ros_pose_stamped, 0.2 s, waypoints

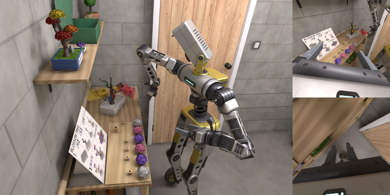R 141 -483 68, 21 -24 -95, -76 -65 0, 32. L 327 274 384, 35 -92 -19, -91 -28 -31, 110. Base. Camera 861 902 1034, -39 -77 -51, -90 43 3
right_pose: {position: {x: 0.1414, y: -0.4827, z: 0.0678}, orientation: {x: 0.896, y: -0.414, z: 0.145, w: 0.065}}
right_gripper: {position: 0.0317}
left_pose: {position: {x: 0.3268, y: 0.2742, z: 0.3842}, orientation: {x: 0.557, y: -0.534, z: 0.575, w: 0.272}}
left_gripper: {position: 0.1100}
base: {forward: 0.0000, left: 0.0000, turn_left: 0.000}

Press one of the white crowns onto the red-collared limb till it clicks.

right_pose: {position: {x: 0.1499, y: -0.4428, z: 0.0663}, orientation: {x: 0.911, y: -0.355, z: 0.198, w: 0.072}}
left_pose: {position: {x: 0.3269, y: 0.2741, z: 0.3844}, orientation: {x: 0.557, y: -0.534, z: 0.575, w: 0.272}}
